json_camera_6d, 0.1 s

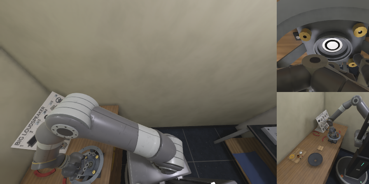R -327 497 615, 38 68 63, 14 -71 69, 18, tips 0 30 122, 30 -53 61, 0 71 182, -30 -55 58. Base. Camera 864, 0 -66 -75
{"arm": {"position": [-0.327, 0.497, 0.615], "rotation": [-0.914, 0.173, 0.367, 0.142, -0.711, 0.689], "gripper": 0.018, "thumb": [0.000, 0.030, 0.122], "index": [0.030, -0.053, 0.061], "middle": [0.000, 0.071, 0.182], "ring": [-0.030, -0.055, 0.058]}, "base": [0.000, 0.000, 0.000]}

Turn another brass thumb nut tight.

{"arm": {"position": [-0.316, 0.502, 0.613], "rotation": [-0.915, 0.172, 0.365, 0.141, -0.711, 0.689], "gripper": 0.017, "thumb": [0.000, 0.030, 0.121], "index": [0.030, -0.052, 0.060], "middle": [0.000, 0.070, 0.182], "ring": [-0.030, -0.054, 0.058]}, "base": [0.000, 0.000, 0.000]}
